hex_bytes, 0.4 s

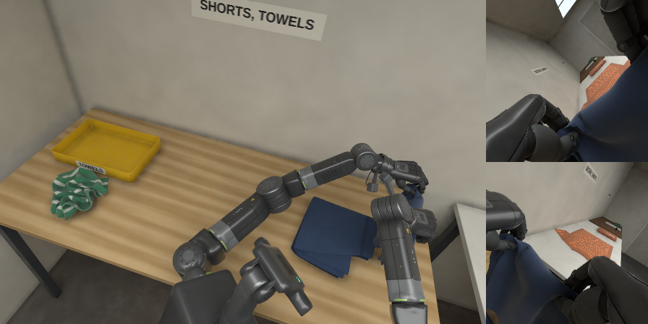R 547 726 525, 24 94 26, 97 -24 -2, 0, tips 21 44 122, 21 61 127, 3 56 125, -12 51 122, -28 52 110. L 615 726 669, 59 81 2, -78 56 29, 0, tips 22 -46 122, 19 -62 127, 3 -55 125, -13 -50 121, -28 -52 109. Base. Camera 1010, 5 69 72, 100 -8 0

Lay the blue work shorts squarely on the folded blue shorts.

81B793846900726854FFF7F980F8018008008007FE7F48017FD7F17FD80080080080988181C81285183DFFF800800800800800800800800800800800800800800800800800800
